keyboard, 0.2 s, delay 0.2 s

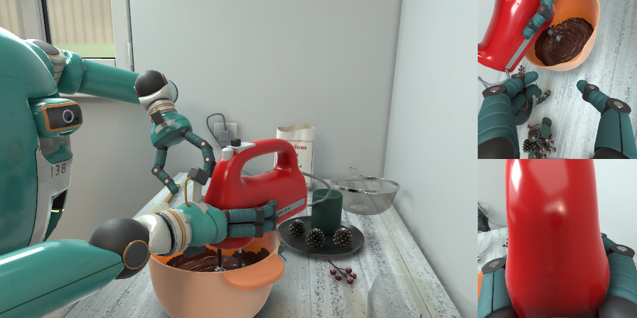R 16 240 579, 67 8 74, 74 -1 -67, 70, tips 0 -43 146, 12 43 147, -12 45 147. L -97 239 722, 41 73 -55, -88 46 -4, 60, tips 0 40 146, 12 -38 146, -12 -38 147. Base. Camera 1195, 0 27 96, 100 0 0

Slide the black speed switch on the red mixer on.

R> d6 w11 x15
